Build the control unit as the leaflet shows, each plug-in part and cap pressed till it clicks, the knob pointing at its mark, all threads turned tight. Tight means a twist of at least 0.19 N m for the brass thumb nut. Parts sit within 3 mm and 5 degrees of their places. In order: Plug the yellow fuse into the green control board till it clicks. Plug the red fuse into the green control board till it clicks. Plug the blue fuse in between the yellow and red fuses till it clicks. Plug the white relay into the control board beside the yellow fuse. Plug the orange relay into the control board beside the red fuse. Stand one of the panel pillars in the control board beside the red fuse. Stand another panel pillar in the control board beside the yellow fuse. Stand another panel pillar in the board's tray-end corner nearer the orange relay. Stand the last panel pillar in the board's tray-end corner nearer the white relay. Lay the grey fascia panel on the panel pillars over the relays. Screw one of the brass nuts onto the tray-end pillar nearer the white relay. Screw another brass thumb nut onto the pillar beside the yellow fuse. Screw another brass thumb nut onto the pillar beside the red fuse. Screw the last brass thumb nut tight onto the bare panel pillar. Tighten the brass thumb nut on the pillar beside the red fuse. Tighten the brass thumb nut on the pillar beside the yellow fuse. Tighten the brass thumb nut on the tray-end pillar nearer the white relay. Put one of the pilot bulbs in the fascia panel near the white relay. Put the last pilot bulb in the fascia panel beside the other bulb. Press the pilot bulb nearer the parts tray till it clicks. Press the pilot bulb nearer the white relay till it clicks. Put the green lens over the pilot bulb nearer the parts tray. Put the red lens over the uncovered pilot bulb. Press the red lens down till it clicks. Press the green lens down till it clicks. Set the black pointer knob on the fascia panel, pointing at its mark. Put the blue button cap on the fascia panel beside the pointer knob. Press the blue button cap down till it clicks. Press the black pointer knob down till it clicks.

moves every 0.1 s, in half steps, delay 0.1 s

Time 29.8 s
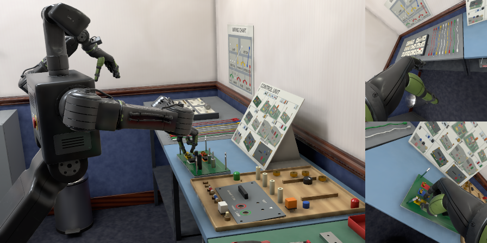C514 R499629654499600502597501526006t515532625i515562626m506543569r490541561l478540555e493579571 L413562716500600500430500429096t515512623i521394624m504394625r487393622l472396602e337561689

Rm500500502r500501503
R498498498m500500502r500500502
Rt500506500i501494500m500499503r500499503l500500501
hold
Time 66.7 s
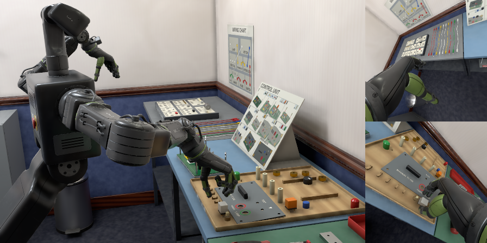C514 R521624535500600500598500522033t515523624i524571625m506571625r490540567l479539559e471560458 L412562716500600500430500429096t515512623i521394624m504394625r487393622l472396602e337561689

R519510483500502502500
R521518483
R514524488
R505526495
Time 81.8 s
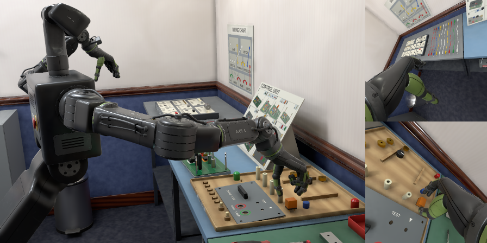C514 R574625535500600500598500519039t514519624i524573625m506574625r490540566l479539560e494566478 L413562716500600500430500429096t515512623i521394624m504394625r487393622l472396602e337561689

R503530494
R500524498
R500514500
hold
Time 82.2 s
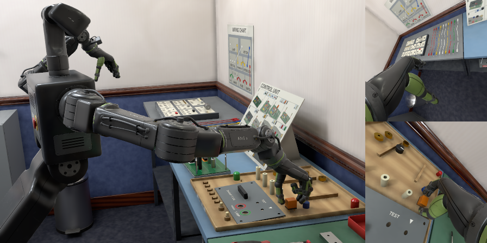C514 R575631534500600500598500519039t514519624i524573625m506574625r490540566l479539560e494568479 L413562716500600500430500429096t515512623i521394624m504394625r487393622l472396602e337561689

hold
Rt501505500i500495500m500495500
hold
Rm500495500
Rt500504500i500495500m500495500
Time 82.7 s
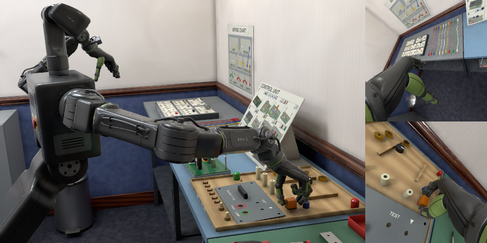C514 R575632534500600500598500519033t515523624i524570625m506570625r490540566l479539560e494568479 L413562716500600500430500429096t515512623i521394624m504394625r487393622l472396602e337561689

Rm500495500
Rt500503500i500495500m500495500
Rt500499500i500499500m500499500
Rt501509498i499496499m500496498r500500499l500500499
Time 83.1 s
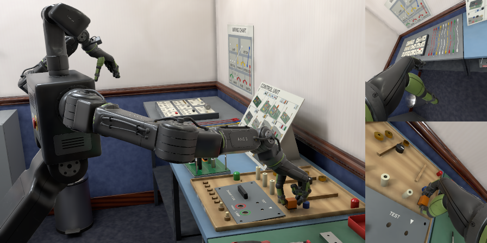C514 R575631534500600500598500519026t515525624i524565626m506565626r490540566l479539560e494568479 L413562716500600500430500429096t515512623i521394624m504394625r487393622l472396602e337561689

Rt502519494i499492497m499492496r500500497l500500497
Rt502526491i498489496m499489495
Rt502525492r500500497
Ri499488496m500488495r500500497l501500498
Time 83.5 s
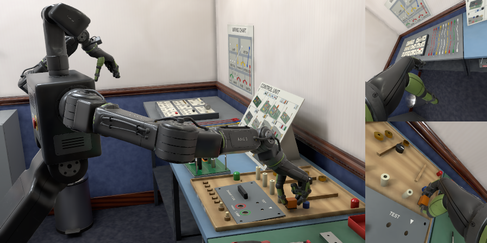C514 R575632534500600500598500519023t516527623i523565625m506565625r490540563l479539557e494568479 L413562716500600500430500429096t515512623i521394624m504394625r487393622l472396602e337561689

Rl501501498
Rr500500497l501501498
Rr500500497l500500498
R500496500
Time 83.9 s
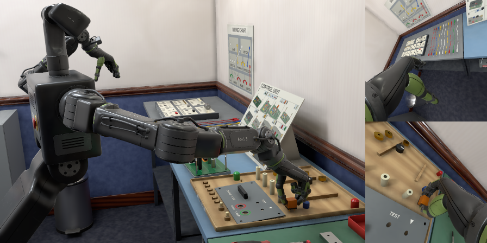C514 R575632534500600500598500519022t515527624i524564625m507565625r490540560l479540555e494568479 L413562716500600500430500429096t515512623i521394624m504394625r487393622l472396602e337561689

R500484500r500501498l500500498
R500470500
R497448506
R495434517r499501499l500501499
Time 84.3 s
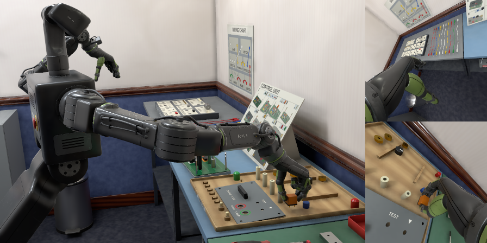C514 R575629534500600500598500519022t515527624i524564625m507565625r491540558l479540553e494567479 L413562716500600500430500429096t515512623i521394624m504394625r487393622l472396602e337561689

R493440545e514478516
R489458573
R484476595500498500500r500501499l500501499
R482492603
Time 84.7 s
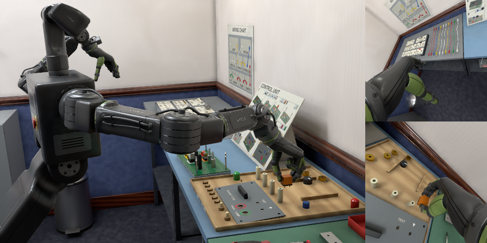C514 R573616546500600500598500519022t515527624i524564625m507565625r490541557l478541552e497563482 L413562716500600500430500429096t515512623i521394624m504394625r487393622l472396602e337561689

R482498606500498500500
R482500606e532500570
R482498606500498500500
R482498605
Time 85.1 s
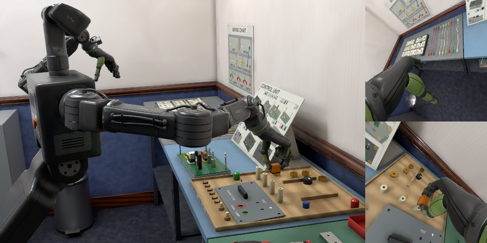C514 R569616569499600500598501520022t515527624i524564625m507565625r490542556l478542551e504564496 L413562716500600500430500429096t515512623i521394624m504394625r487393622l472396602e337561689

R480498604502498500500
R478498604
R474498603e513500587
R470498603500498498500e509494588
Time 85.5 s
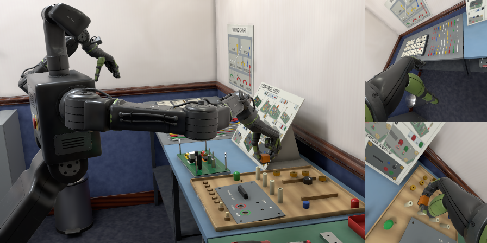C514 R564616592499600501598501522022t515527624i524564625m507565625r490542556l478542551e509565513 L413562716500600500430500429096t515512623i521394624m504394625r487393622l472396602e337561689

R467496600
R461496597500498500500
R453498594502498500500
R446498591
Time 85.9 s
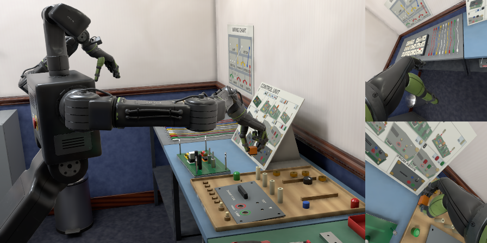C514 R557616614499600500597501523022t515527624i524564625m507565625r490542556l478542551e510565532 L413562716500600500430500429096t515512623i521394624m504394625r487393622l472396602e337561689

R437498583500498500500e485494571
R426496576
R415496564500498498500
R407498553
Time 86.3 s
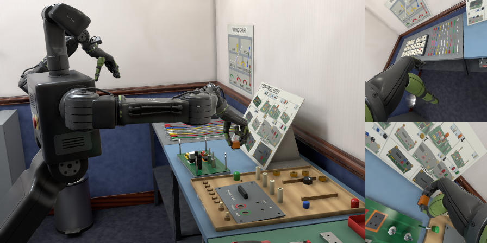C514 R542616633499600500597501524022t515527624i524564625m507565625r490542556l478542551e507565548 L413562716500600500430500429096t515512623i521394624m504394625r487393622l472396602e337561689

R404498546502498500500
R409504543e482504542
R430522532e482510538
R455536519e486516528
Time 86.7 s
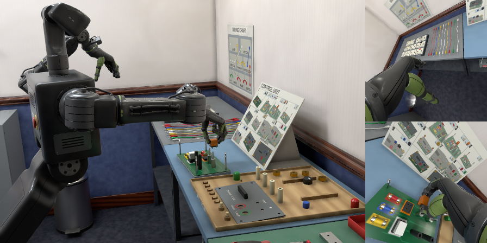C514 R523617643499600501597501525022t515527624i524564625m507565625r490542556l478542551e503566557 L413562716500600500430500429096t515512623i521394624m504394625r487393622l472396602e337561689

R479538507
R492528501500498502500
R499516496
hold
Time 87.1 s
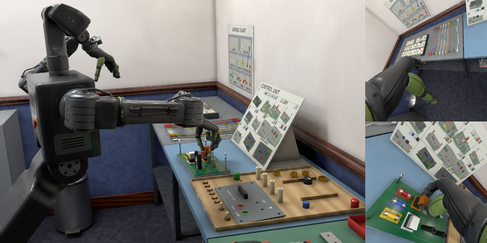C514 R518625645498600501597502526022t515527624i524564625m507565625r490542556l478542551e501570560 L413562716500600500430500429096t515512623i521394624m504394625r487393622l472396602e337561689

hold
hold
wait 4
R498498498500500498500
hold
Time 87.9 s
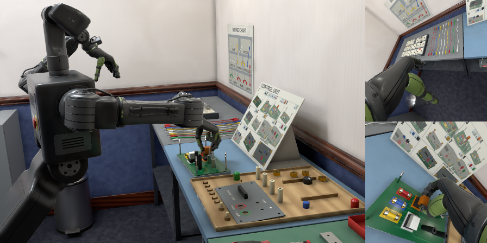C514 R519625645498600501597502526022t515527624i524564625m507565625r490542556l478542551e501570560 L413562716500600500430500429096t515512623i521394624m504394625r487393622l472396602e337561689

R498500498
R498504498
R498508498
R498508498
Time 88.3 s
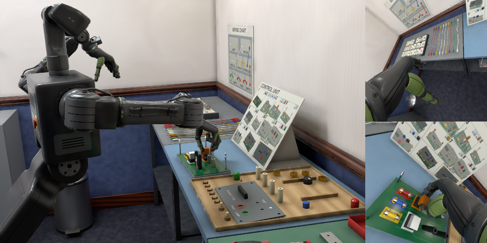C514 R518626645499600501597501526022t515527624i524564625m507565625r490542556l478542551e501571560 L413562716500600500430500429096t515512623i521394624m504394625r487393622l472396602e337561689

R498504498
R498502498
hold
hold
R498506498t504529490i497486496m499487495r500501500
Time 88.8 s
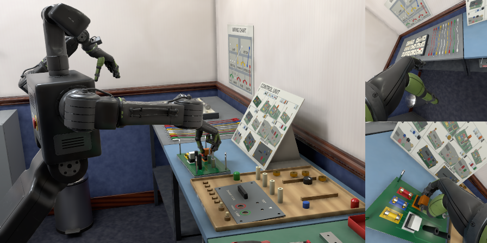C514 R518627645499600501597501526022t515527624i524564625m507565625r490542556l478542551e501571560 L413562716500600500430500429096t515512623i521394624m504394625r487393622l472396602e337561689

R499512496t505535485i497482494m499483493
R499516496t505536484
R499522496500500500500t505537484i498481493m498481492
R501526496
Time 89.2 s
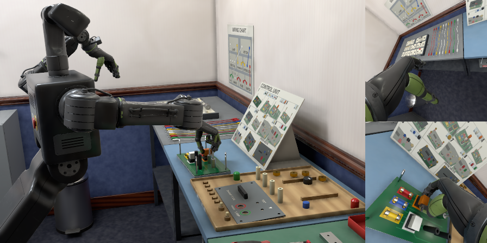C514 R518628645500600501597500526022t516528624i524564625m507565625r490543556l478542551e501572560 L412562716500600500430500429096t515512623i521394624m504394625r487393622l472396602e337561689

R501530496
hold
R501528494
hold
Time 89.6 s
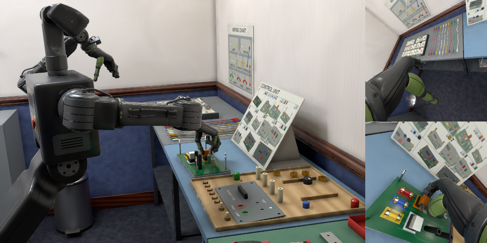C514 R518629645500600502597499526022t515528624i524564625m505564625r490543556l478542551e501573561 L412562716500600500430500429096t515512623i521394624m504394625r487393622l472396602e337561689

hold
R501512496
R501504496
R501502496
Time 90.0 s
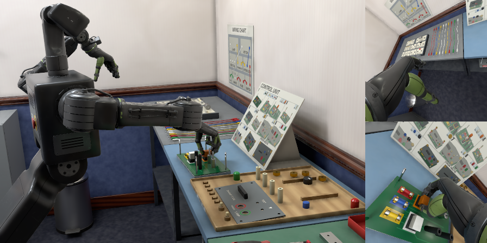C514 R518629645500600502597500526022t515528624i524564625m505565625r490543556l478542551e501573560 L412562716500600500430500429096t515512623i521394624m504394625r487393622l472396602e337561689

R501500496t503529489i497485495m500485494
Rt501510498i499495499m500495499
Rt500499500i500501500m500501500
Rt500497500i501503500m499503500
R499502496t500496500i501505500m499505500
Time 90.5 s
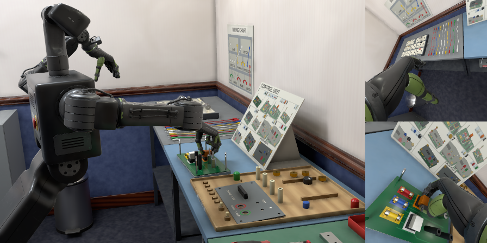C514 R518629645499600501597500526024t515526624i524565625m506565626r490543556l478542551e501573560 L413562716500600500430500429096t515512623i521394624m504394625r487393622l472396602e337561689

Rt500494500i500507500m500507500r500499502l501498502
Rt500496500m501505500r500498506l501497503
Rt500498500i499502500r500499504l500499504
R500494498m501500500r500499503l500499503
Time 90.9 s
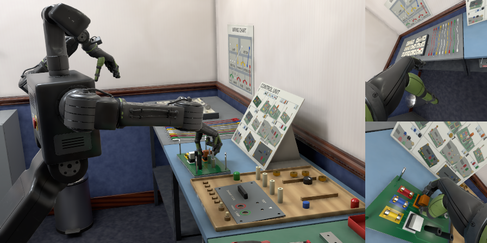C514 R518630645499600501597500526036t515521624i524572625m505572625r490541558l479540553e501573560 L413562716500600500430500429096t515512623i521394624m504394625r487393622l472396602e337561689

R500484498r500500502
R500472498l500500502
R507452495r500500502l500500502e507468497
R518440489t500504500i500496500m500496500r500499504l501500504
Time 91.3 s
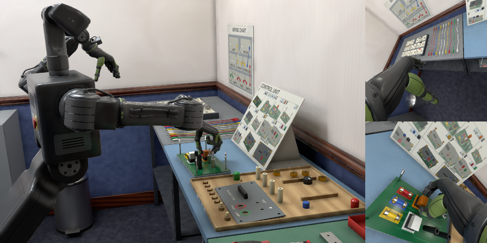C514 R519627645499600501597500526036t515521624i524572625m506572625r490541562l478539556e501572560 L413562716500600500430500429096t515512623i521394624m504394625r487393622l472396602e337561689

R546450477500496500500l501500503
R572470464500494500500t500504500
R588486455500492500500t500504500m500497499
R589496449500492500500t501514497i499494499m500493498r500501498l500500498
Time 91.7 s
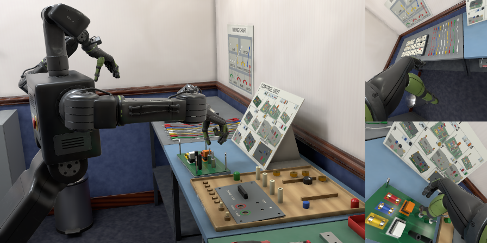C514 R528617640500600501596500528029t515524624i524568625m506569625r490540566l479539560e504566555 L413562716500600500430500429096t515512623i521394624m504394625r487393622l472396602e337561689

R584498438500492500500t500503500i500498500m500497500r500501500l500500499
R574498428500492500500t500497501i500501501m500502501l500500501e517494440
R561498416500492500500i501503501r500500501l500500501
R548498408500490500500i500502500
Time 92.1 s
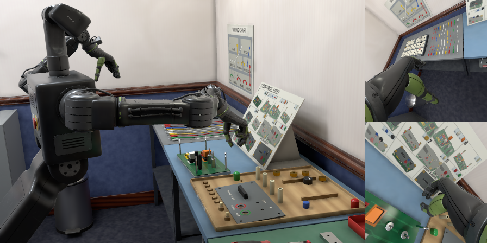C514 R546617628499600500594500534021t515530624i523566625m506565625r490541566l479539559e508566543 L413562716500600500430500429096t515512623i521394624m504394625r487393622l472396602e337561689

R535500402500492500500t500499500
R527500401500492500500
R520504408500492500500e498498419
R516512423500494500500e494500432
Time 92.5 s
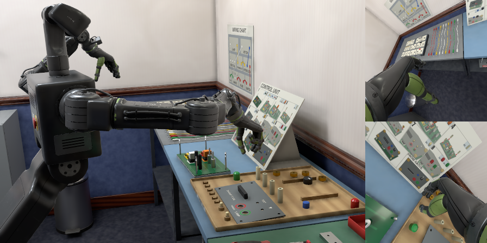C514 R555617608500600500592500540027t515526624i523568625m506568626r490541566l479539559e510566523 L413562716500600500430500429096t515512623i521394624m504394625r487393622l472396602e337561689

R509520453e496504463
R503524480
R501516496
hold
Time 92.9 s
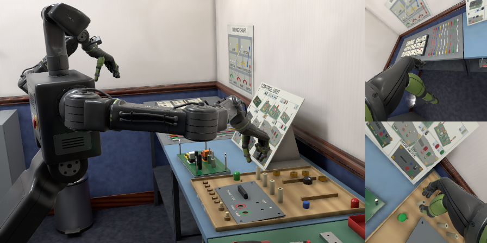C514 R557621597500600500590500543027t515526624i523568625m506568626r490541566l479539559e509567513 L413562716500600500430500429096t515512623i521394624m504394625r487393622l472396602e337561689

hold
R498496498
hold
hold
R507502491
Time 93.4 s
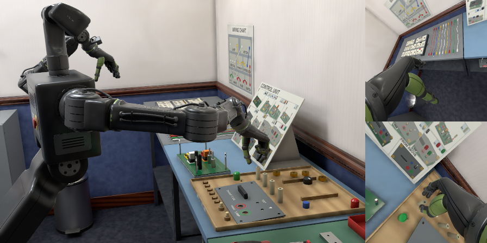C514 R557622597500600500591500542027t515526624i523568625m506568626r490541566l479539559e509567514 L413562716500600500430500429096t515512623i521394624m504394625r487393622l472396602e337561689

R515506484
R513518484
R508528489
R503530494
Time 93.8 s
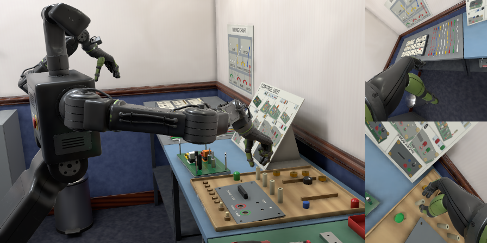C514 R560624595500600500591500542027t515526624i523568625m506568626r490541566l479539559e508568513 L413562716500600500430500429096t515512623i521394624m504394625r487393622l472396602e337561689

R501522496
R498512498
hold
hold
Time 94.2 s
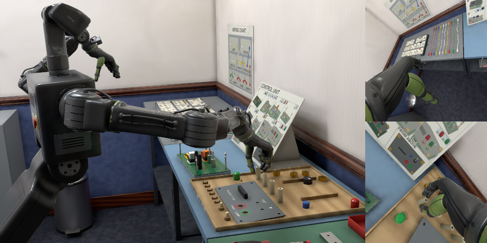C514 R560629594500600500591500542027t515526624i523568625m506568626r490541566l479539559e508571513 L413562716500600500430500429096t515512623i521394624m504394625r487393622l472396602e337561689

Rt500505500i500496500m500495500
hold
Rt500505500i500495500m500494500
Rt500504500i500495500m500494500
Rt500504500i500495500m500494500
